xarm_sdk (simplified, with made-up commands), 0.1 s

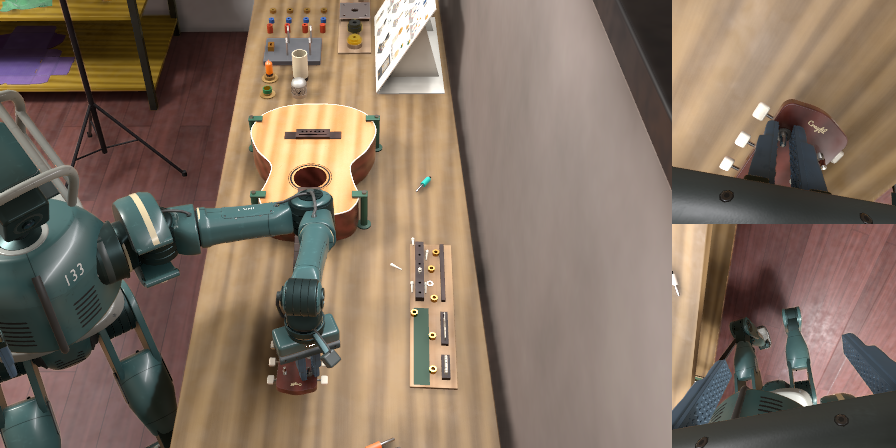R 323 -140 1132, 0 0 -100, 0 -100 0, 110. L 399 380 900, -1 1 -100, -17 -99 -1, 13. Base. Camera 1218 14 2132, -64 34 -69, 48 88 -2
right.set_servo_cartesian([323.5, -139.6, 1131.8, -179.9, 0.0, 0.0])
right.set_gripper_position(850)
left.set_servo_cartesian([398.8, 379.7, 900.2, -179.5, 0.4, -9.7])
left.set_gripper_position(101)
base.move(0.0, 0.0, 0.0)

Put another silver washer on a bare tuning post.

right.set_servo_cartesian([323.6, -139.6, 1131.7, -179.9, 0.0, 0.0])
left.set_servo_cartesian([399.7, 379.8, 900.2, -179.3, -0.1, -9.7])
left.set_gripper_position(217)
